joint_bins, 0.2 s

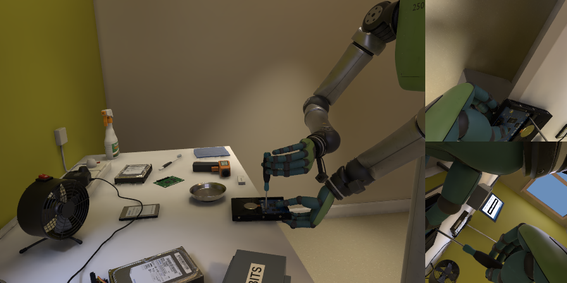R joints 27 26 -68 97 -58 -36 8, 571 -8 137, 98 -18 -8, 18 98 2, 13, tips 14 30 126, 21 58 124, 4 58 124, -12 66 122, -27 70 109. L joints 63 15 -126 87 -8 -52 -80, 527 -25 4, 84 -54 -6, -4 -18 98, 10, tips 16 -31 126, 22 -57 124, 4 -54 121, -12 -53 120, -28 -62 109. Camera 878 607 373, -25 -94 -24, -96 27 -4

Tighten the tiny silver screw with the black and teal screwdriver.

123 116 131 124 127 106 120 0 128 128 128 128 128 128 128 128 128 128 128 128 128 128 128 128 128 128 128 128 128 128 0 128 128 128 128 128 128 128 128 128 128 128 128 128 128 128
